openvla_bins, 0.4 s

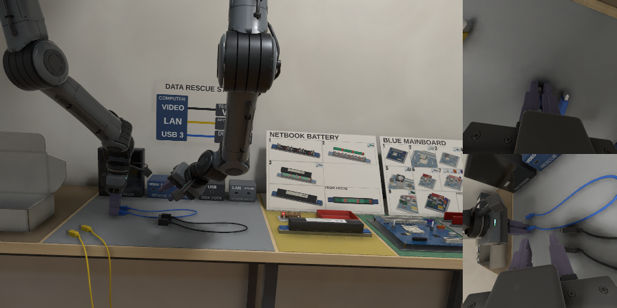R -186 112 975, -68 39 62, 67 68 30, 29. L -368 177 1039, -15 97 18, -15 -20 97, 8. Base. Camera 411, 5 -98 -19

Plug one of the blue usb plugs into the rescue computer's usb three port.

128 128 128 128 128 128 79 130 116 126 133 137 129 1 128 128 128
